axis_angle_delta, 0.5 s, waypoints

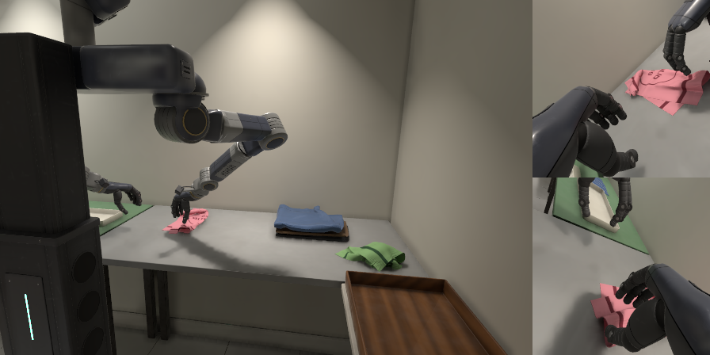R 462 -15 853, 9 20 -98, 50 84 22, 40, tips 15 19 125, 21 74 125, 4 74 125, -13 75 121, -28 77 109. L 448 183 887, 28 -21 -94, -86 39 -34, 45, tips 15 -17 124, 21 -77 125, 4 -77 125, -13 -78 122, -28 -80 109. Base. Camera -603 -515 1259, 97 14 -21, 15 -99 2

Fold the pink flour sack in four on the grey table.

right position: 1.0 3.2 -2.1; rotation: -0.36 -0.03 0.93 31.4; gripper: 4.0; thumb: 0.0 0.0 0.0; index: 0.0 -0.1 0.0; middle: 0.0 0.0 0.0; ring: 0.0 0.0 0.0; little: 0.1 0.0 0.0
left position: 0.0 0.0 0.0; gripper: 4.5; thumb: 0.0 -0.1 0.0; index: 0.0 0.0 0.0; middle: 0.0 0.0 0.0; ring: 0.0 0.0 0.0; little: 0.0 0.0 0.0
